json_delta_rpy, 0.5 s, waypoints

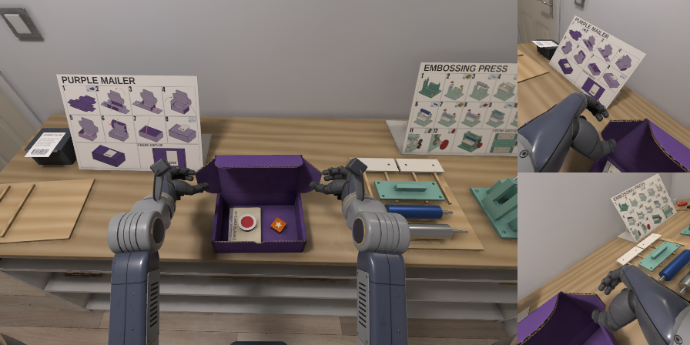R 500 -156 164, 58 58 -57, 64 -76 -10, 37, tips 15 19 124, 23 70 125, 5 72 126, -10 41 60, -21 40 54. L 500 155 162, 57 -58 -57, -65 -75 11, 42, tips 15 -16 124, 23 -73 126, 6 -74 125, -10 -41 60, -21 -40 55. Base. Head 0 50. Camera 109 0 658, 64 0 -77, 0 -100 0

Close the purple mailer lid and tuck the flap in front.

{"right": {"position": {"x": -0.4, "y": -16.8, "z": 2.2}, "rotation": {"roll": -2.4, "pitch": 1.4, "yaw": 24.7}, "grip": 0.60, "thumb": {"thumb_x": 0.2, "thumb_y": -9.6, "thumb_z": -0.5}, "index": {"index_x": 1.0, "index_y": 12.7, "index_z": 0.7}, "middle": {"middle_x": 0.1, "middle_y": 11.6, "middle_z": -0.7}, "ring": {"ring_x": 0.0, "ring_y": 0.0, "ring_z": 5.0}, "little": {"little_x": 0.8, "little_y": -1.4, "little_z": 4.9}}, "left": {"position": {"x": 0.2, "y": 13.0, "z": 1.6}, "rotation": {"roll": 2.8, "pitch": 1.4, "yaw": -24.7}, "grip": 0.60, "thumb": {"thumb_x": -0.2, "thumb_y": 5.6, "thumb_z": -0.1}, "index": {"index_x": 0.8, "index_y": -10.2, "index_z": -0.3}, "middle": {"middle_x": 0.0, "middle_y": -8.2, "middle_z": -0.1}, "ring": {"ring_x": 0.0, "ring_y": 1.6, "ring_z": 4.0}, "little": {"little_x": 1.0, "little_y": 2.0, "little_z": 3.0}}, "base": {"forward": 0.1, "left": 0.6, "turn_left": 0.0}, "head": {"pan": 0.5, "tilt": 0.0}}
